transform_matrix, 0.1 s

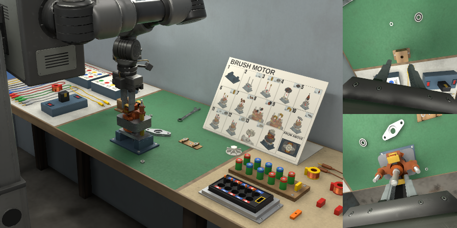R 350 -52 1040, 0 1 -100, 15 -99 -1, 25. L 538 239 1033, 1 0 -100, -97 24 -1, 45. Base. Camera -483 -1360 1678, 57 72 -40, 79 -61 1
right matrix: 0.989 0.148 0.004 0.350 0.148 -0.989 0.015 -0.052 0.006 -0.014 -1.000 1.040; gripper: 0.025
left matrix: -0.243 -0.970 0.008 0.538 -0.970 0.243 -0.001 0.239 -0.001 -0.008 -1.000 1.033; gripper: 0.045
base: 0.000 0.000 0.000

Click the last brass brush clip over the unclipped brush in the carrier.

right matrix: 0.989 0.148 -0.007 0.349 0.148 -0.989 0.002 -0.052 -0.007 -0.003 -1.000 1.028; gripper: 0.015
left matrix: -0.244 -0.970 0.006 0.540 -0.970 0.244 -0.003 0.239 0.002 -0.006 -1.000 1.033
